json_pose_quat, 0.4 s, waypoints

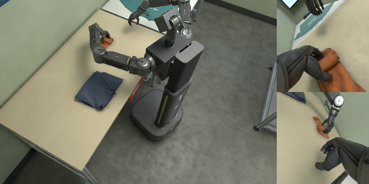R 535 -152 916, 0 1 -100, 44 90 0, 38, tips 13 14 104, 18 65 105, 3 64 105, -10 65 102, -24 67 92. L 606 104 845, -8 3 -100, -27 96 5, 57, tips 13 -4 104, 18 -74 105, 3 -74 105, -11 -75 103, -23 -76 91. Base. Camera -481 847 2158, 35 -39 -86, -69 -72 5
{"right": {"position": [0.535, -0.152, 0.916], "rotation": [0.002, -0.226, -0.974, -0.002], "gripper": 0.038, "thumb": [0.013, 0.014, 0.104], "index": [0.018, 0.065, 0.105], "middle": [0.003, 0.064, 0.105], "ring": [-0.010, 0.065, 0.102], "little": [-0.024, 0.067, 0.092]}, "left": {"position": [0.606, 0.104, 0.845], "rotation": [0.036, 0.138, -0.990, -0.020], "gripper": 0.057, "thumb": [0.013, -0.004, 0.104], "index": [0.018, -0.074, 0.105], "middle": [0.003, -0.074, 0.105], "ring": [-0.011, -0.075, 0.103], "little": [-0.023, -0.076, 0.091]}, "base": [0.000, 0.000, 0.000]}

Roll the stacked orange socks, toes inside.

{"right": {"position": [0.535, -0.153, 0.916], "thumb": [0.012, 0.014, 0.104], "little": [-0.023, 0.067, 0.092]}, "left": {"position": [0.605, 0.105, 0.844], "rotation": [0.037, 0.138, -0.990, -0.011], "gripper": 0.039, "thumb": [0.013, -0.015, 0.104], "index": [0.018, -0.062, 0.105], "middle": [0.004, -0.064, 0.105], "ring": [-0.011, -0.065, 0.103], "little": [-0.023, -0.064, 0.091]}}
